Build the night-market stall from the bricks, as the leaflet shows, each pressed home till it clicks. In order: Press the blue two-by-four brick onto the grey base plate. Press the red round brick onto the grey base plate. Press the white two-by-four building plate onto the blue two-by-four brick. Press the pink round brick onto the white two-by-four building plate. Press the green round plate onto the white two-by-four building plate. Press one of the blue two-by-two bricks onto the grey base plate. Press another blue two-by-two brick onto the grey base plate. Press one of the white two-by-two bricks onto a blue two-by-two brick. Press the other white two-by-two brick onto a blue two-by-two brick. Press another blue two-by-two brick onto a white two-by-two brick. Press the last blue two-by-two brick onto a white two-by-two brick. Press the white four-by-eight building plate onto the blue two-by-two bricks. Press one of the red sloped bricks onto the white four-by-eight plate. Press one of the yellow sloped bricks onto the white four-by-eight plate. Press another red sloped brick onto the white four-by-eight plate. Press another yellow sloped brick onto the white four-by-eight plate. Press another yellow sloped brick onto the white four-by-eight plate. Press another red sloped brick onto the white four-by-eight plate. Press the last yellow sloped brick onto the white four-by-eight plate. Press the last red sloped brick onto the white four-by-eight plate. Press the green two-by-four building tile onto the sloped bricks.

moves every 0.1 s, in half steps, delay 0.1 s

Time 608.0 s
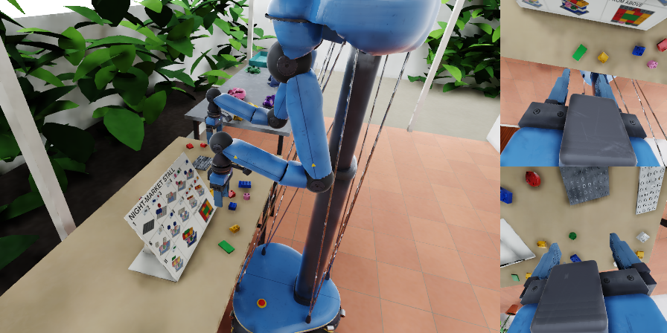C533 R460677578500600500537500593092e534630551 L481668448500600500528500596050e558627433

R419484443500562500469
R417482435499566498500
R432480429496564493500
R450482426490558484500
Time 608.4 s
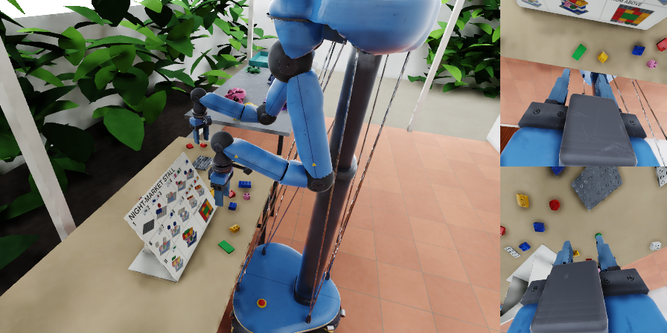C533 R443674566501600500575499566046e520626550 L482668449500600500528500596050e558627433

R473484428478552473500
R488482431468546463500
R498482430463546460500
R504482429459548463500
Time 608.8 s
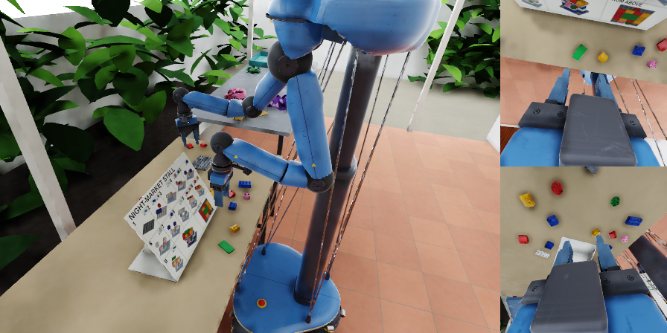C533 R436671551516598486593490536046e504617550 L481668448500600500528500596050e558627433

R510482427457550468500
R512482427455552470500
R509480432454554475500
R506480436455554479500
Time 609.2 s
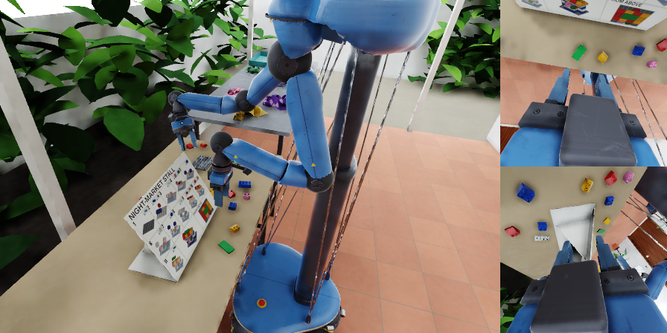C533 R438666533529578445594467503046e499613552 L481668448500600500528500596050e558627433

R505484447461546483500
R504488460468536490500
R501492473480526493500
R500496484487516497500
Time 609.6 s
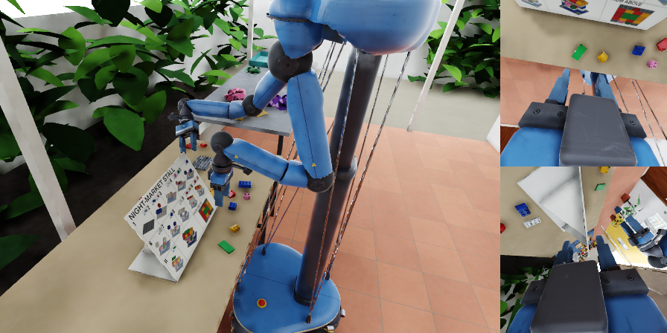C533 R439663521514556418586453483046e508619553 L482668449500600500528500596050e558627433

R500498494494508500500
hold
R500498500
hold
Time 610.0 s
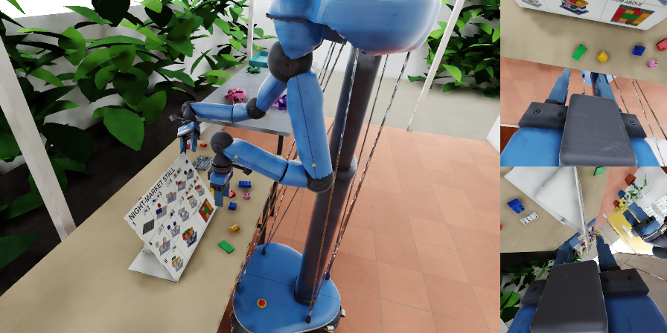C533 R439662519508551414584450479046e511621553 L481668448500600500528500596050e558627433

R501500498
R501506489500498500500
R500514477
R502520467
R506522459
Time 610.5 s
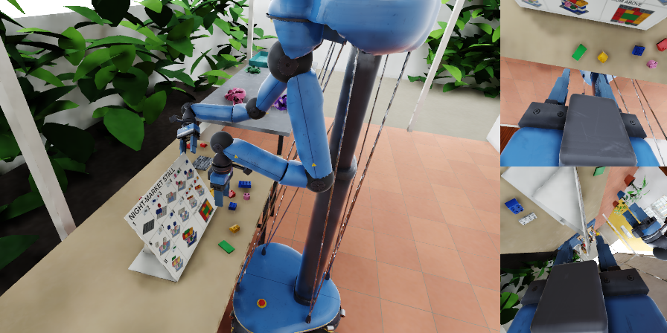C533 R439664516509551414584450480046e511621552 L481668449500600500528500596050e558627433

R506522459
R505522464
R503516472
R501510481
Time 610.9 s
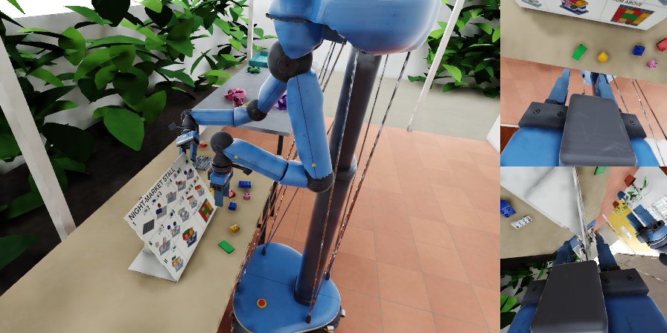C533 R440669507509551414584450480046e512622548 L481668448500600500528500596050e558627433

hold
hold
R502500499500500500460
R502500499500500500460
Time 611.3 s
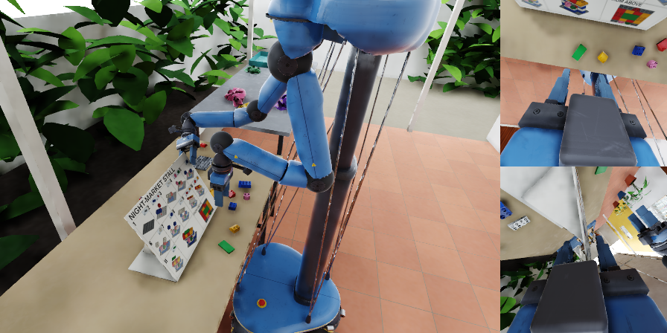C533 R440670505509551414584450480046e512622547 L481668448500600500528500596050e558627433

R500500500500500500460
hold
R500498500500500500460
R500498500500500500472
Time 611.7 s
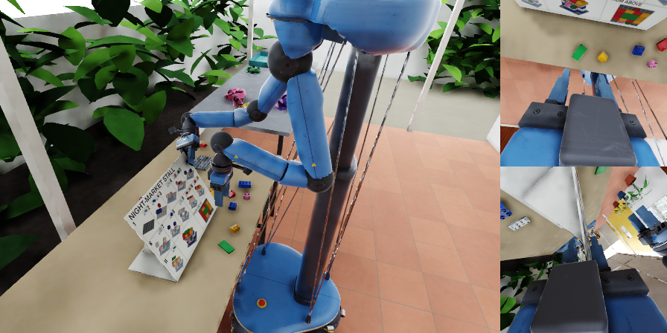C533 R440670505509551414584450480021e512622547 L481668448500600500528500596050e558627433

hold
hold
hold
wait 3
R499502490
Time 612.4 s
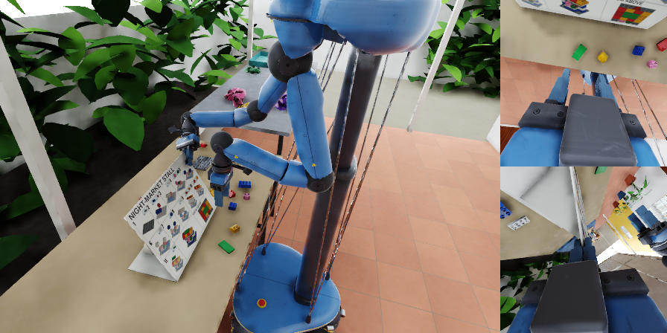C533 R440670505509551414584450480007e512622547 L481668448500600500528500596050e558627433

R499502480
R499502463
R497502447
R494502431
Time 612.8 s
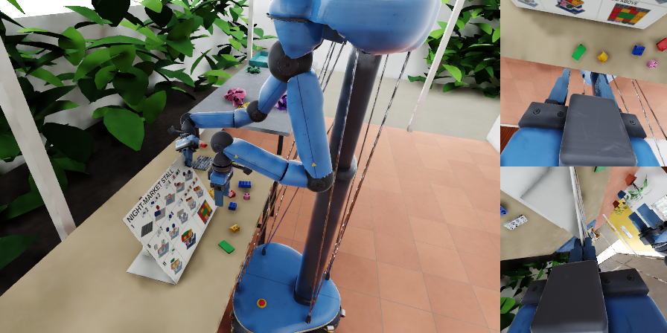C533 R440670501509551414584450480007e512622546 L482668449500600500528500596050e558627433

R493502419
R494502413
R493502409
R492502407
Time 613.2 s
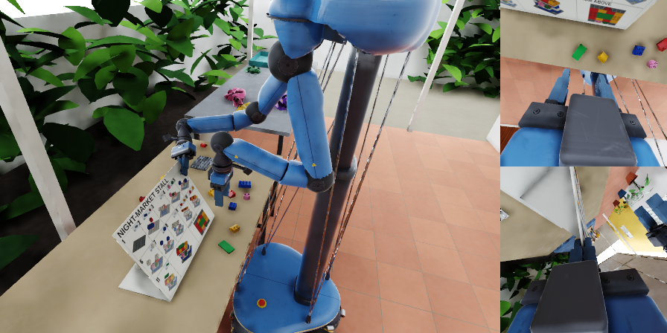C533 R438670484509550414584450480007e510621540 L482668449500600500528500596050e558627433

R493502409
R495502419500500500500
R496502431
R496502445
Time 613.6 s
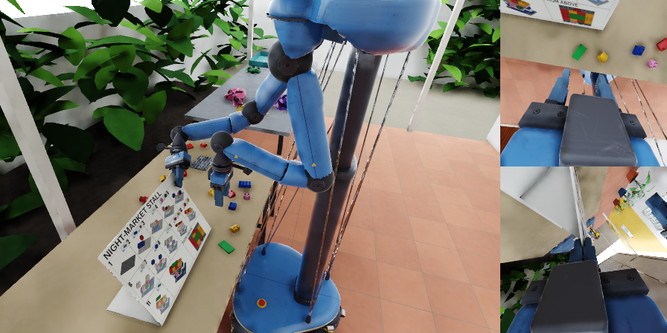C533 R437670465509550414584450480007e507618532 L482668449500600500528500596050e558627433

R497502457
R499502471
R498502484
R500502492
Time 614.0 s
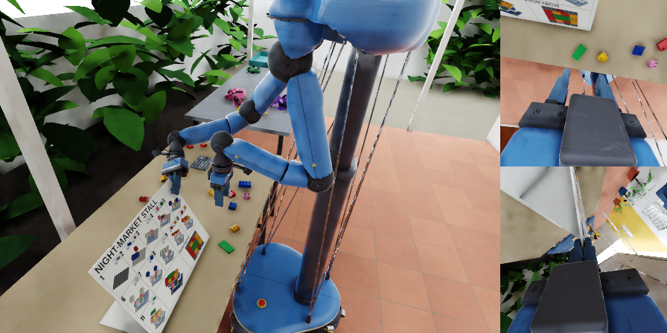C533 R436670455509550414584450480007e504615528 L482668449500600500528500596050e558627433

hold
hold
R500502500500502500523
hold
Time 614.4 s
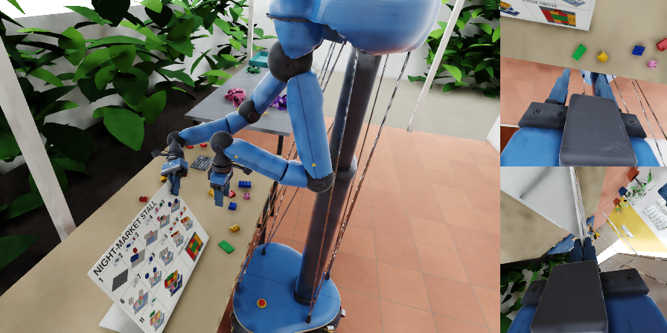C533 R436670454509550414584450480007e504615527 L481668449500600500528500596050e558627433

hold
hold
hold
R500498500
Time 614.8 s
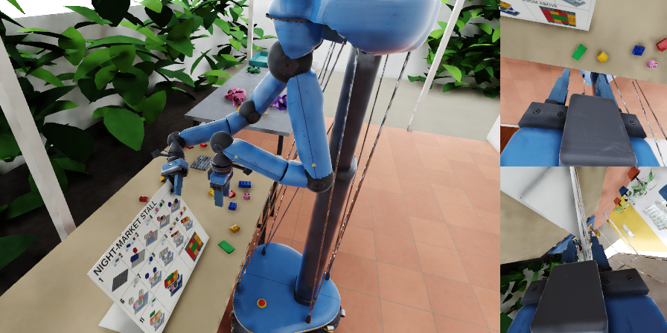C533 R436670454508550414584450479030e504615527 L481668448500600500528500596050e558627433

R501496502
R499492513
R498486525
R497478536
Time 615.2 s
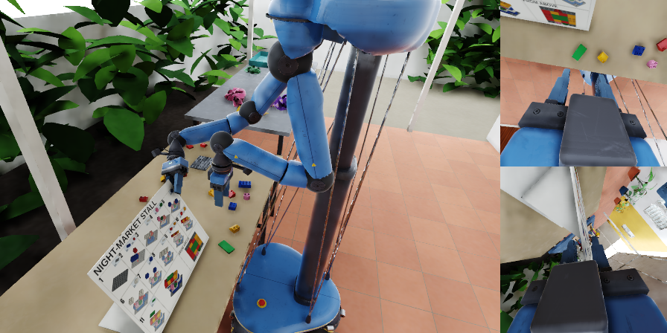C533 R436669455508550414584450479030e505616528 L481668448500600500528500596050e558627433

R495472545
R496472549
R499476546502498499518
R510492537509488502500
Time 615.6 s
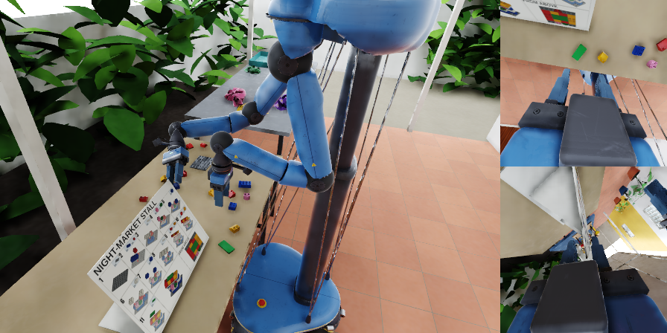C533 R435663466508550414584451479030e507618532 L481668449500600500528500596050e558627433

R523510531516476504500
R539524539525462510500
R555534552535448516500
R560538563540442520500
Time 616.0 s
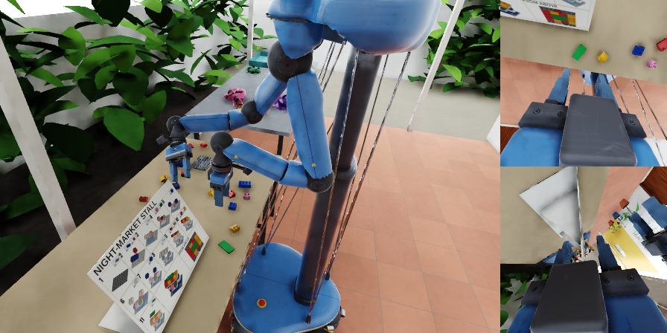C533 R442666475522564426590458491048e506618534 L481668448500600500528500596050e558627433

R561540569542442526500
R559540569541444529500
R557538568539444531500
R553538569536446536500
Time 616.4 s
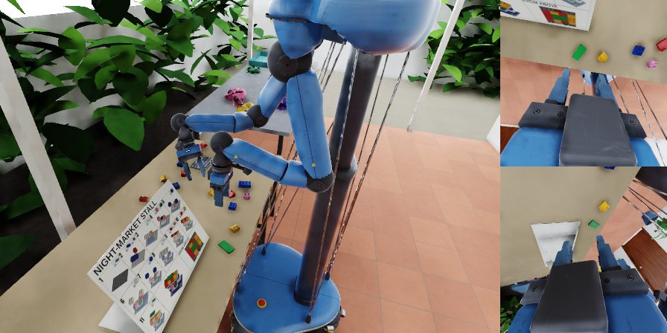C533 R454675490531587462595476522048e512621532 L481668448500600500528500596050e558627433

R553538567533450539500
R550536565531452539500
R550536565527452540500
R557536568516450531500
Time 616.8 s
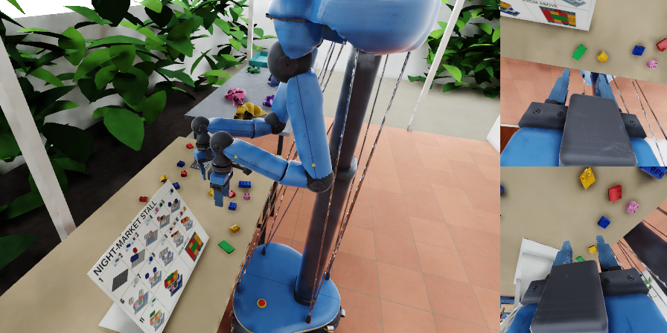C533 R465683505511599493585495553048e531629535 L481668448500600500528500596050e558627433

R564538570508448516500
R568542571503448505500
R571542573501446502500
R571542573500446500500
